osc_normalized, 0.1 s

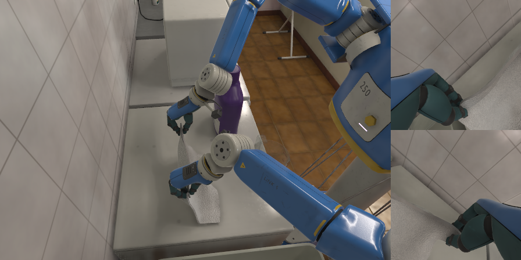R 648 -88 154, -1 0 -100, 100 -9 -1, 0, tips 14 38 125, 22 51 126, 5 53 126. L 648 134 154, -1 0 -100, -100 0 1, 1, tips 16 -33 125, 21 -48 125, 6 -50 125. Base. Camera 653 447 763, -7 -66 -75, -99 10 0

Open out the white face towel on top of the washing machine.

[0.088, 0.010, -0.068, 0.000, 0.000, 0.000, 1.00, 0.000, 0.000, 0.000, 0.000, 0.000, 0.000, 0.000, 0.000, 0.000, 0.086, 0.008, -0.070, 0.000, 0.000, 0.000, 1.00, 0.000, 0.000, 0.000, 0.000, 0.000, 0.000, 0.000, 0.000, 0.000, 0.000, 0.000, 0.000]
